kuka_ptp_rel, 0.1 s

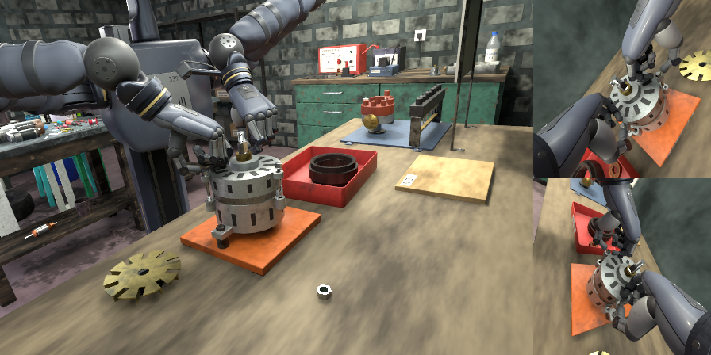R joints 105 49 -100 109 106 -52 -11, 500 -108 143, 0 0 -100, 39 92 0, 5, tips 18 32 107, 18 62 108, 6 44 74, -10 41 66, -21 40 59. L joints 125 22 -115 122 72 -64 97, 462 18 142, 0 0 -100, -99 15 0, 5, tips 18 -33 107, 18 -62 108, 6 -43 74, -10 -40 66, -21 -39 60. Torso joints 607. Camera 1002 -344 345, -75 55 -37, 62 78 -9

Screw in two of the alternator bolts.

R: PTP_REL {A1 -1.96, A2 -2.21, A3 2.22, A4 -4.27, A5 5.31, A6 -5.53, A7 -12.74}
R: GRIP(5.6)
L: PTP_REL {A1 0.50, A2 -3.85, A3 0.20, A4 -2.47, A5 4.36, A6 -5.41, A7 8.32}
L: GRIP(5.3)
